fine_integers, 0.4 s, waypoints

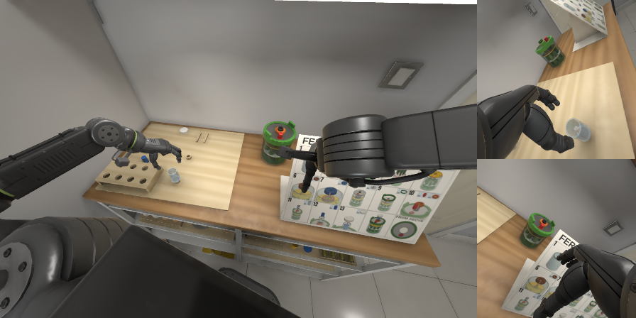R 401 -29 1106, 0 0 -100, 100 0 0, 81, tips 13 -10 103, 18 89 104, 3 90 105, -11 90 102, -24 88 86. L 346 404 987, 1 -1 -100, -83 56 -1, 57, tips 12 -5 104, 20 -74 105, 6 -74 105, -8 -34 56, -18 -33 50. Base. Head 24 49. Camera 122 34 1423, 60 26 -76, 41 -91 0
40111,-2864,110595,-22209,-22202,32,8060,1253,-1039,10328,1775,8902,10426,331,8964,10527,-1054,8994,10217,-2366,8787,8575,34588,40362,98702,-14676,27740,-144,5682,1240,-470,10440,2032,-7412,10528,574,-7411,10484,-818,-3353,5553,-1752,-3308,4979,0,0,0,4194,8601

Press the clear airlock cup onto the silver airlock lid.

40206,-2878,110554,-22216,-22206,39,8060,1252,-1034,10330,1776,8898,10428,330,8961,10529,-1056,8989,10218,-2367,8783,8577,34348,40629,97353,-14701,27746,-65,5689,1252,-443,10440,2030,-7427,10528,571,-7415,10480,-822,-3352,5551,-1728,-3309,4992,1,-1,-3,4199,8600
